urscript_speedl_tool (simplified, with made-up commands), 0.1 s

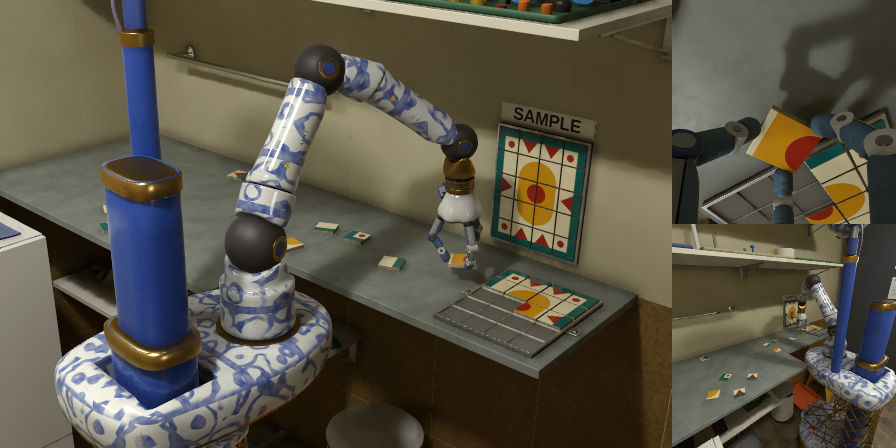R 267 781 1663, 8 100 0, 97 -8 -24, 51, tips 0 -31 146, 30 17 146, -31 17 146. Base. Camera 838, 0 39 92, 100 -1 0

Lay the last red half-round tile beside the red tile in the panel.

speedl(in_tool([-0.161, 0.237, 0.020, -0.03, 0.04, 0.96]), a=5)
rq_move(190)
set_thumb([0.000, 0.000, 0.000])
set_index([0.000, 0.000, 0.000])
set_middle([0.000, 0.000, 0.000])
set_base([0.000, 0.000, 0.00])
